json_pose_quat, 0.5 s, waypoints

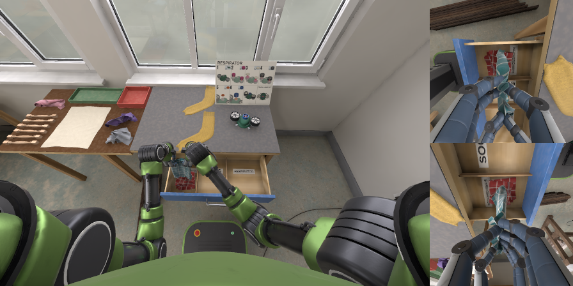R 454 152 868, -2 35 -94, -100 -6 0, 0, tips 0 -8 144, 12 3 146, -12 3 147. L 455 222 858, 0 -6 -100, 99 -14 1, 0, tips 0 9 146, 12 -3 146, -12 -3 147. Base. Head 0 57. Camera 102 1 1601, 54 0 -84, 0 -100 0
{"right": {"position": [0.454, 0.152, 0.868], "rotation": [0.125, -0.718, 0.672, 0.130], "gripper": 0.000, "thumb": [0.000, -0.008, 0.144], "index": [0.012, 0.003, 0.146], "middle": [-0.012, 0.003, 0.147]}, "left": {"position": [0.455, 0.222, 0.858], "rotation": [0.021, 0.756, 0.654, -0.019], "gripper": 0.000, "thumb": [0.000, 0.009, 0.146], "index": [0.012, -0.003, 0.146], "middle": [-0.012, -0.003, 0.147]}, "base": [0.000, 0.000, 0.000], "head": [0.002, 0.999]}

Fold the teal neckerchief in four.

{"right": {"position": [0.475, 0.153, 0.880], "rotation": [0.130, -0.721, 0.668, 0.130], "thumb": [0.000, 0.003, 0.139], "index": [0.012, -0.004, 0.142], "middle": [-0.012, -0.006, 0.142]}, "left": {"position": [0.476, 0.222, 0.871], "rotation": [0.024, 0.756, 0.654, -0.017], "thumb": [0.000, -0.020, 0.129], "index": [0.012, 0.017, 0.135], "middle": [-0.012, 0.018, 0.135]}}
